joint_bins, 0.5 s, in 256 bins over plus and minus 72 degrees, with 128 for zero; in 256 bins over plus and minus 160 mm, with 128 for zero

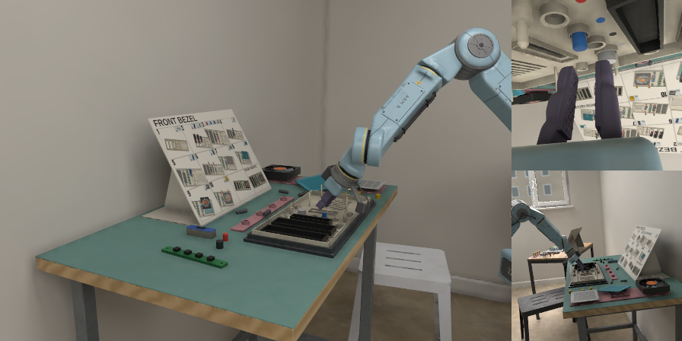R joints 28 37 33 106 109 -46 -64, 639 -114 54, 45 -39 -80, 67 74 1, 17. Torso joints 418. Base. Camera 806 896 352, 0 -98 -21, -100 0 0

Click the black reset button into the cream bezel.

138 131 140 118 145 147 124 69 128 128 128 128
